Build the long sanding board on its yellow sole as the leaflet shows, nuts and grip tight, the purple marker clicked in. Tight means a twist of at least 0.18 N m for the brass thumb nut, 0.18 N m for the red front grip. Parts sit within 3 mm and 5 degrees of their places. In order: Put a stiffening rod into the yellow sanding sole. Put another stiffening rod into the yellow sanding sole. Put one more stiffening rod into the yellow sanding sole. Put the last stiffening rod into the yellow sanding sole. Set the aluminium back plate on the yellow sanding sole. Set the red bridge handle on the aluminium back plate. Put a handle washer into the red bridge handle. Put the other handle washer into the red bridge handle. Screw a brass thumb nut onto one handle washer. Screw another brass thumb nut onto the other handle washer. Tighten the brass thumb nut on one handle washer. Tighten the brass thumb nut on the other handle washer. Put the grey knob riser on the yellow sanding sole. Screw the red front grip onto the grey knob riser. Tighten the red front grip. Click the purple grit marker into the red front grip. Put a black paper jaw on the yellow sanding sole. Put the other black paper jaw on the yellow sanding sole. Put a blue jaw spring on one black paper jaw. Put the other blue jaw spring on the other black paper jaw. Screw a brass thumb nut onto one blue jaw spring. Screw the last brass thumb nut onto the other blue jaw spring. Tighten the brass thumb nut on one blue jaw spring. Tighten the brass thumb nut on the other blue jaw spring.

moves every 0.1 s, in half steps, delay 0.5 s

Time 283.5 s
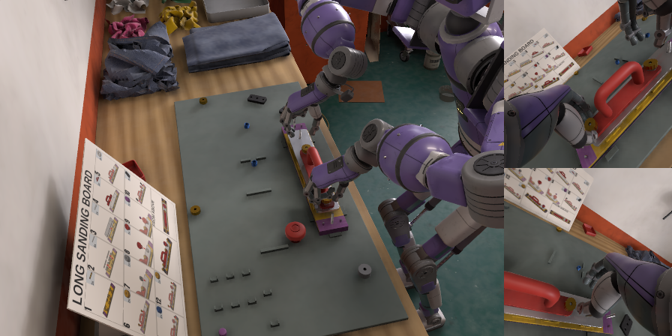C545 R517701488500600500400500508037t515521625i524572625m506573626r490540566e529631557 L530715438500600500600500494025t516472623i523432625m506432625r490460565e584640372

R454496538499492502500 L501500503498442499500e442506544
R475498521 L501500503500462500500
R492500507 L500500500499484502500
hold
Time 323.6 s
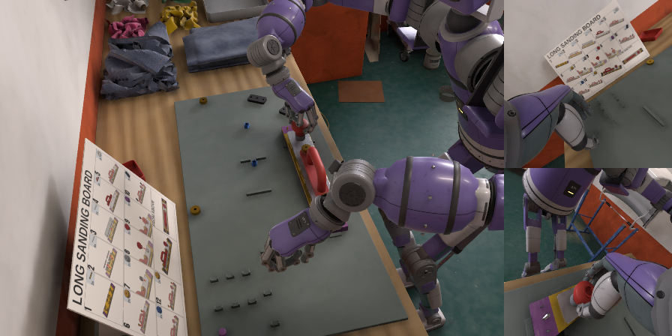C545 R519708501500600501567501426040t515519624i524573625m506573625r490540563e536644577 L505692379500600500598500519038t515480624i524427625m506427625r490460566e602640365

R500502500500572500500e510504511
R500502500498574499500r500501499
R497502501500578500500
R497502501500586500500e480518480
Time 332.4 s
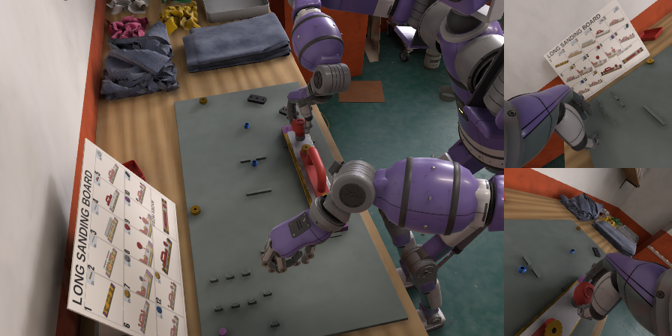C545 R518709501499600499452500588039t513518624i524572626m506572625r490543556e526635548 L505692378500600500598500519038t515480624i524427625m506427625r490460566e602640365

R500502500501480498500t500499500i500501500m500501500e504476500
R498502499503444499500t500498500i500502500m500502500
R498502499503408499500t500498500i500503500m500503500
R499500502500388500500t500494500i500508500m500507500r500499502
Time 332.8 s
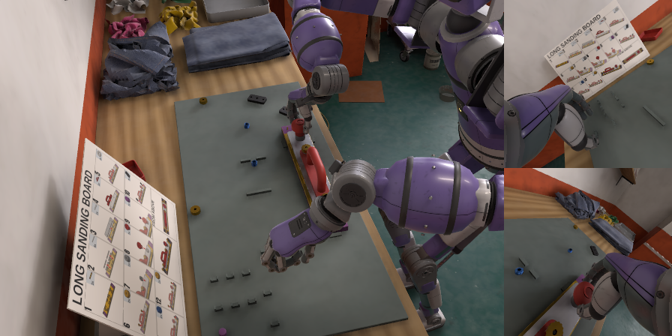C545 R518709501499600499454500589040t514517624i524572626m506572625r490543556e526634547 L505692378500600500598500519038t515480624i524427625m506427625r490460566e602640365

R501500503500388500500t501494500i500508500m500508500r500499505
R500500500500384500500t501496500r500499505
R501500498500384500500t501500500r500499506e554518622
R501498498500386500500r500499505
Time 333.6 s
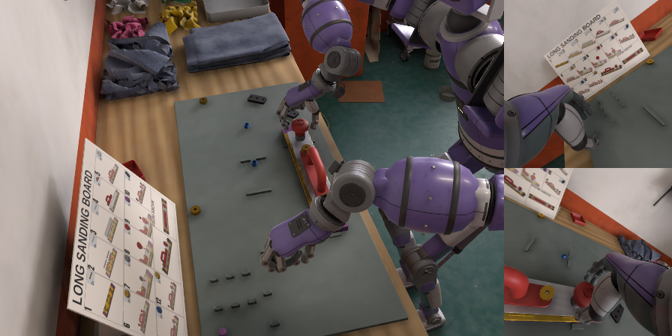C545 R518709501500600500400500509057t514509624i524582626m506582625r490542560e533628566 L505692378500600500598500519038t515480624i524427625m506427625r490460566e602640365

R496498500498436499500
R496498500498446499500e497472483
R496498500500452500500e496512500
R498500499500450500500e494548513
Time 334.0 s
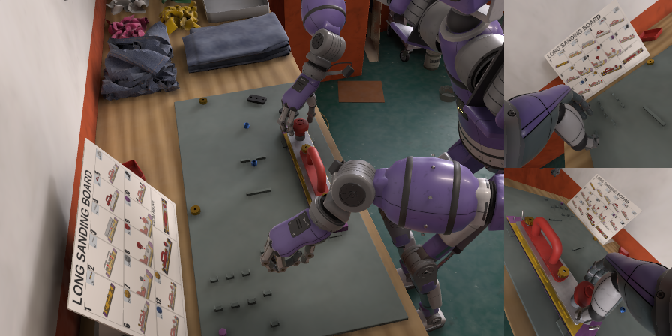C545 R519709501500600501424501435057t515511624i524582626m506583625r490540565e544630586 L505692379500600500598500519038t515480624i524427625m506427625r490460566e602640365

R500500500500440500500e493570516
R502500501500424500500e482584505
R502500501498412499500
R500500500498400499500
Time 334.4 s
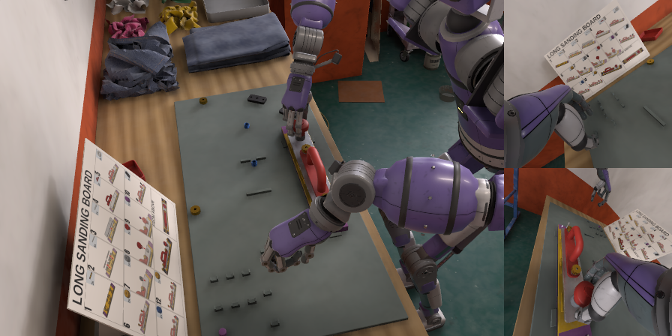C545 R518709501500600500465501406057t515511624i524582626m506583625r490540566e546623585 L505692378500600500598500519038t515480624i524427625m506427625r490460566e602640365

R501500498500390500500
R501500498500386500500
R503502499500384500500e448508411
R502502501502386501500
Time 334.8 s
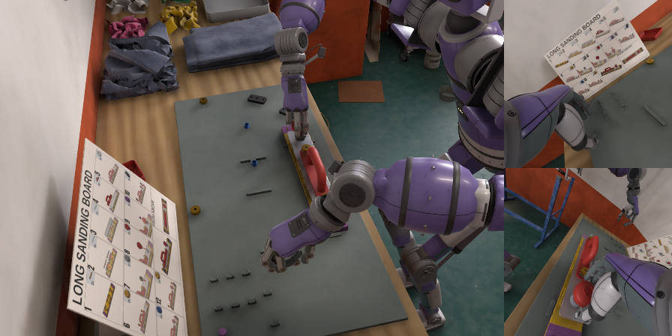C545 R518709501500600501508501400057t515511624i524582626m506583625r490540566e544636587 L505692379500600500598500519038t515480624i524427625m506427625r490460566e602640365

R500500500502398501500e467494419
R498500499502434501500
hold
hold
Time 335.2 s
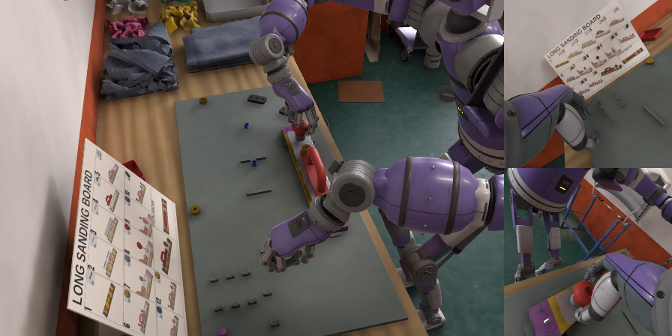C545 R519709501500600500575500434057t515511624i524582626m506583625r490540566e535644575 L505692378500600500598500519038t515480624i524427625m506427625r490460566e602640365

hold
R499502502t500503500i500497500m501497500
Rt500505500i500495500m501495500
hold
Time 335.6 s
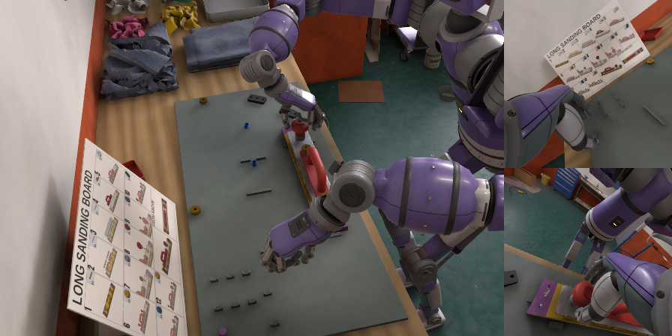C545 R519709501501600499600499496057t515511624i524582626m506583625r490540566e528644560 L505692378500600500598500519038t515480624i524427625m506427625r490460566e602640365

R500500500502502501500t500504500i500494500m500495500
Rt500504500i500494500m500495500
R500500500500504500500t500504500i500494500m500495500
R500500500500510500500t500499500i500493500m500495500
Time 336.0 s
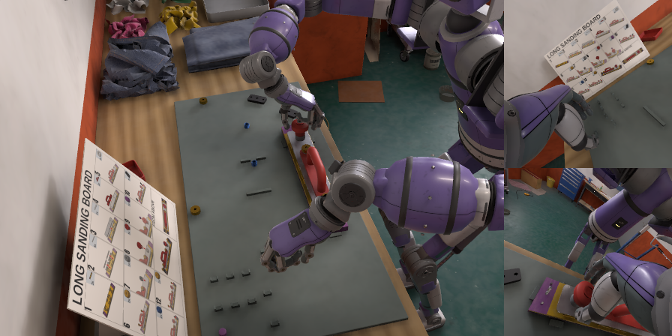C545 R519709501500600500600500497056t515511624i524582626m506582625r490540566e528644559 L505692378500600500598500519038t515480624i524427625m506427625r490460566e602640365

R500500500500522500500t500503499i499497499m500499499
R500500500500556500500t501511498i499495498m499496498r500500498
R497500501499592502500t502518497i498493498m499494498r500500497e529500571
R497500501499608502500t502518497i499491498m499493498
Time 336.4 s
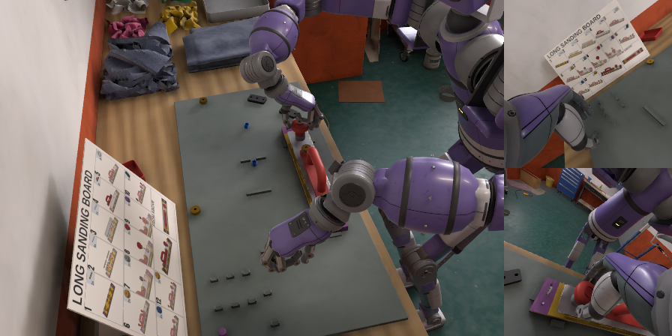C545 R519709501500600500600500496044t515516624i524575626m507576625r490540566e528644559 L505692378500600500598500519038t515480624i524427625m506427625r490460566e602640365

R498500499498614499500i499490498m500492498r500500497e552488589
R498500499498614499500i499489498r500500497
R497500501498612499500e556478574
R497500501499598502500r500500497e543470550
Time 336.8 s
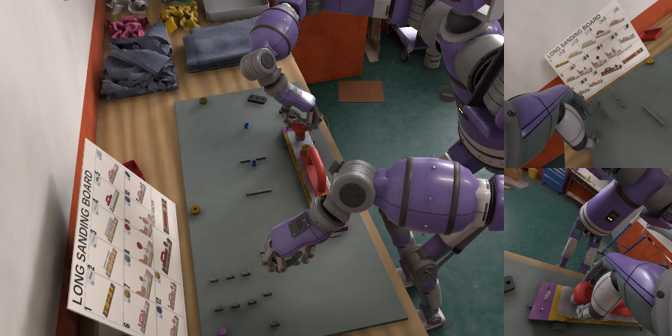C545 R519709501500600501597500476042t515517624i524573625m507574625r490540565e529644564 L505692378500600500598500519038t515480624i524427625m506427625r490460566e602640365

R497500501499582502500e532464530
R497500501499574502500
R497500501500570500500r500501498e519486517
R499500502498566499500e516512518
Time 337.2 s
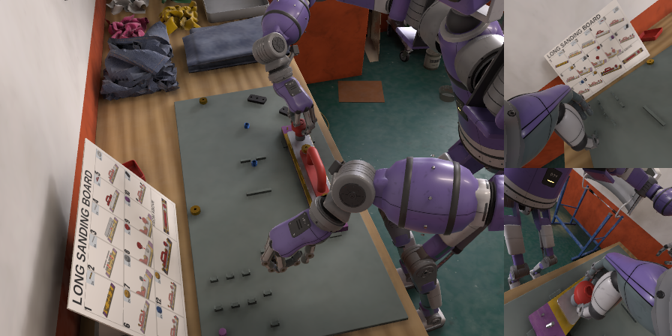C545 R519709501500600501550501413040t515519624i524573625m506574625r490541561e539642581 L505692378500600500598500519038t515480624i524427625m506427625r490460566e602640365

R499500502500568500500
R499502502500572500500t500516497r500501499
R497502501500582500500
R497502501500590500500
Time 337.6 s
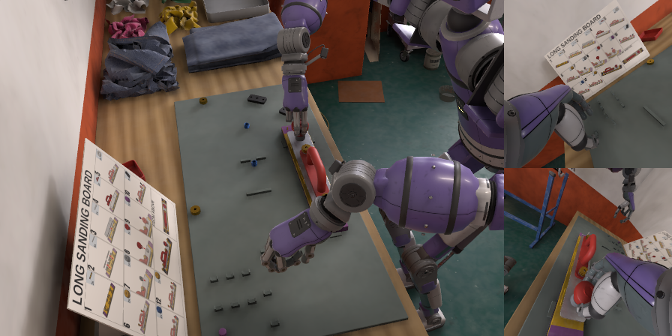C545 R518709501500600501488501401040t516519624i525573625m506574625r490541559e546635589 L505692378500600500598500519038t515480624i524427625m506427625r490460566e602639365

R497502503499602502500
R497502503501608503500e436510423
R497502503502612501500
R497502501503614499500e433510390
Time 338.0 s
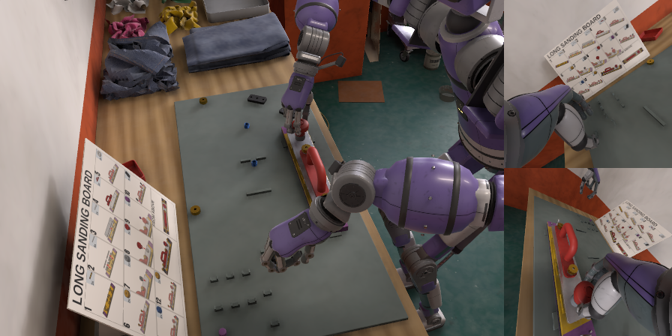C545 R518709501501600500442501419040t515519624i525573625m506574625r490542557e548638591 L505692378500600500598500519038t515480624i524427625m506427625r490460566e602640365

R499502502503616499500e444504387
R501502503503616499500e457472386
R501502503503614499500e472444393
R501502503503606499500e484436405
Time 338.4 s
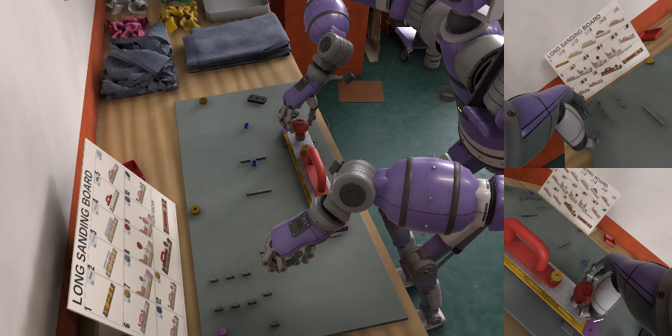C545 R518709501500600499403500476040t516518624i525573625m506573625r490542556e539642581 L505692378500600500598500519038t515480624i524427625m506427625r490460566e602640365

R501500503503568499500e497454439
R501500503503526499500
hold
hold
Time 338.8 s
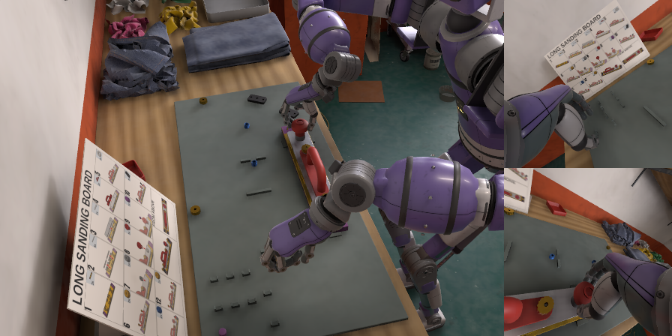C545 R518709501500600499417501555040t514517624i524572625m506572624r490542556e528641559 L505692378500600500598500519038t515480624i524427625m506427625r490460566e602639365

Rt502514498i499494499m500496499r500501499
R499502502501498498500t501505500i500498500m500499500r500501500
R499502502500492500500t500499500i500501500m500501500r500499500
R499502502500480500500t500499500i500501500m500501500r500499501
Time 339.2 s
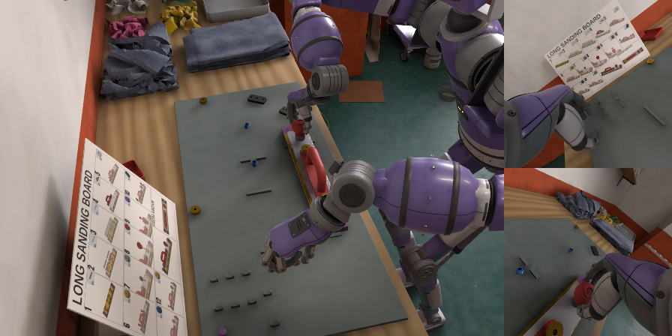C545 R518709501500600499454500589040t514517624i524571625m506572624r490542556e526632547 L505692378500600500598500519038t515480624i524427625m506427625r490460566e602639365

R500502500501444498500t500499500i500502500m500502500
R500502500501408498500t499498500i500503500m500503500e514478551
R500500500500390500500t499496500i500507500m500506500r500500501
R500498500500384500500t500494500i500508500m500507500r500499505e533480587
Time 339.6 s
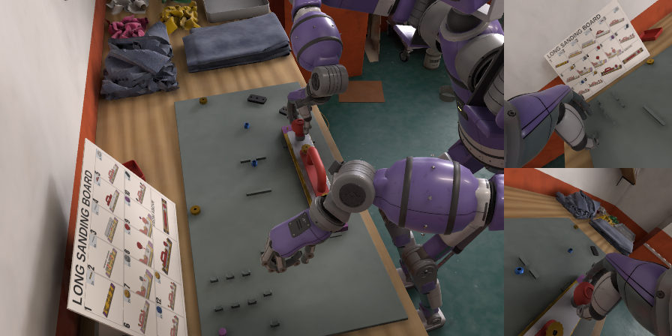C545 R518709502500600500453500588041t514516624i524572625m506572625r490543556e526632546 L505692378500600500598500519038t515480624i524427625m506427625r490460566e602639365

R501498498500384500500t501496500r500499505
R502500496498384499500t501500500i499503500m500503501r500499506e554520622
R503500499498386499500r500499505e565542627
R500500500499386502500m500501500
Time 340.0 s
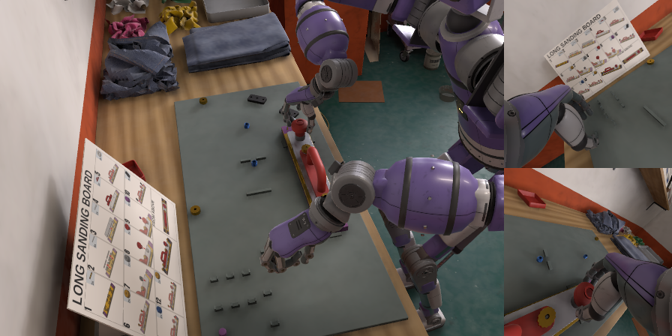C545 R518709501500600500418500558047t514513624i524575625m506575625r490542557e528630552 L505692378500600500598500519038t515480624i524427625m506427625r490460566e602639365

R500498500497398501500
R501500498498406499500r500500501e534472531
R501498498498418499500
R498496499497432501500e505456489
